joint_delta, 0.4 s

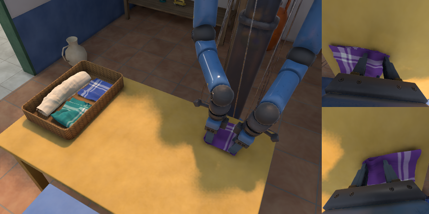R joints -35 8 80 0 -88 -55, 409 13 19, 0 0 -100, -100 0 0, 45. L joints -9 -3 91 14 -86 -82, 411 112 18, 0 -24 -97, 100 0 0, 45. Torso joints 763. Base. Camera 1041 105 810, -61 -32 -72, -48 88 2

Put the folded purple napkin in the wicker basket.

R500502492500506500493 L500502491500506498493 B500500500
